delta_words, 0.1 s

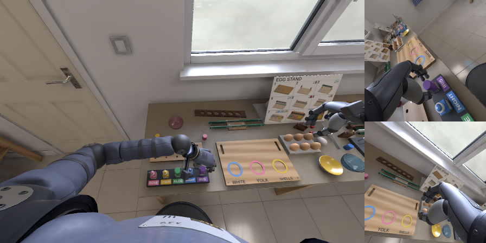R 436 363 251, 0 100 0, 16 0 99, 29, tips 15 25 124, 23 69 125, 6 69 125, -10 40 66, -22 39 59. L 98 631 204, -1 100 -3, -100 -1 4, 33, tips 15 -23 124, 24 -70 125, 6 -71 126, -10 -40 66, -21 -39 59. Base. Head 9 53. Camera 1505, 0 79 61, 100 0 0

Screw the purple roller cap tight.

R right 0 close 1t500500500i500500500m500500500r500500500l500500500 L right 1 ccw 28t500500500i500500500m500500500r500500500l500500500 B500500500
